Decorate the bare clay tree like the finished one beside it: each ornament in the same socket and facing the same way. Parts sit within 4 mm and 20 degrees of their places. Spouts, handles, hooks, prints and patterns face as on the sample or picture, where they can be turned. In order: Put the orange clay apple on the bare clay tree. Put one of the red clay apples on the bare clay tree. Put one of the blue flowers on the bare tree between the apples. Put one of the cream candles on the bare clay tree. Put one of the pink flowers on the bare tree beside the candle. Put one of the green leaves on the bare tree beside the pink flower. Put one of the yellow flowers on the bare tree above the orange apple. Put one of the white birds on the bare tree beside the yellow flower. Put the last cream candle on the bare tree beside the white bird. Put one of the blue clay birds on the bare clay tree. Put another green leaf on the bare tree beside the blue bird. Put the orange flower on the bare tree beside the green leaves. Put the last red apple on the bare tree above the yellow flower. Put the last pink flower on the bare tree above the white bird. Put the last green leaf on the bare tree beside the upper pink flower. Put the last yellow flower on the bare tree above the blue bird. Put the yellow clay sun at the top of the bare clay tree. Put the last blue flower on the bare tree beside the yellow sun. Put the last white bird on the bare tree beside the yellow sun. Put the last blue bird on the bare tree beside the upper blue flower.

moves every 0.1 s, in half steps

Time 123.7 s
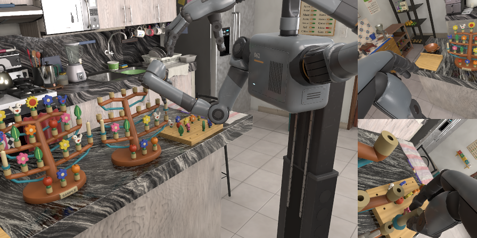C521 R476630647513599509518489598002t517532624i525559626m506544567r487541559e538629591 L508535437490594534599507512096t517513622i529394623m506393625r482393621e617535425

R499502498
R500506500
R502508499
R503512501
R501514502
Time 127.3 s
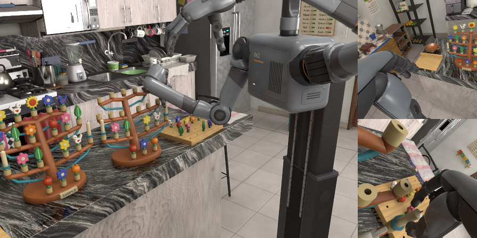C521 R476633646513599509518489598013t516525623i525567625m506543575r487540567e540630590 L509535437490594534599507512096t517513622i529394623m506393625r482393621e617535425

R506444504500502500500
R527462527500508500500
R550492553499514498500
R564522568499518498500
R566536572500522500500
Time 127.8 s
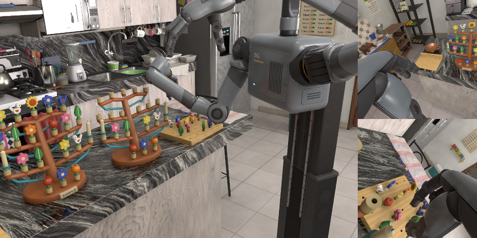C521 R485628655514599507526489596013t516525623i525567625m506543575r487540567e539630595 L508535437490594534599507512096t517513622i529394623m506393625r482393621e617535425

R568546571500526500500
R567546569501528497500
R566546567501530497500
R565546566501530497500
R567548565499530498500e521506528
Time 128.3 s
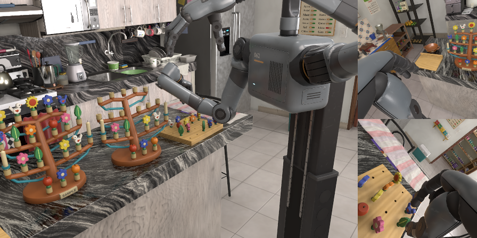C521 R503640674517599503550489586013t516525623i525568625m506543575r487540567e546632600 L508535437490594534599507512096t517513622i529394623m506393625r482393621e617535425

R569548566500532500500
R569548566502532499500
R569548561500530500500
R573548559499528498500
R574546557499528498500
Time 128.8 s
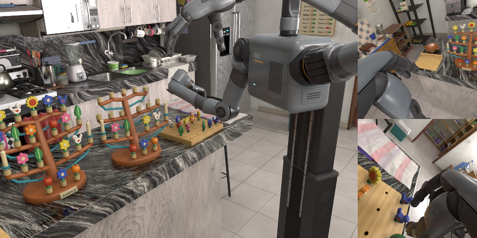C521 R520652690517599498571489570013t516525623i525568625m506543575r487540567e549632608 L509535437490594534599507512096t517513622i529394623m506393625r482393621e617535425

R577546553502526499500
R577546550502524499500
R575544540500520500500
R567540531500514500500
R551538521
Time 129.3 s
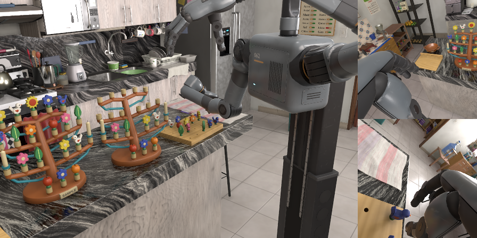C521 R540664703517598494584489552013t516525623i525568625m506543575r487540567e554632615 L509535438490594534599507512096t517513622i529394623m506393625r482393621e617535425

R531532511
R513518504
hold
hold
R498500501500502500500
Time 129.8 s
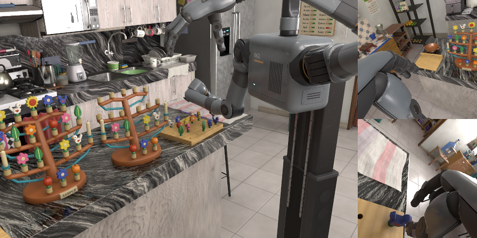C521 R546670705517598493585489551013t516525623i525568625m506543575r487540567e556632615 L509535437490594534599507512096t517513622i529394623m506393625r482393621e617535425

hold
R500500500500500500500
hold
R501508502
R502516504502498499500
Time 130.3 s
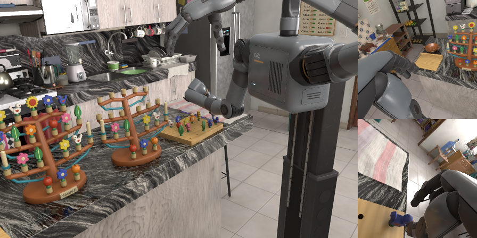C521 R546671705517598493585488551013t516525623i525568625m506543575r487540567e556632615 L509535437490594534599507512096t517513622i529394623m506393625r482393621e617535425

R502522504
R499528503
R499530503
R500530500
R500524500
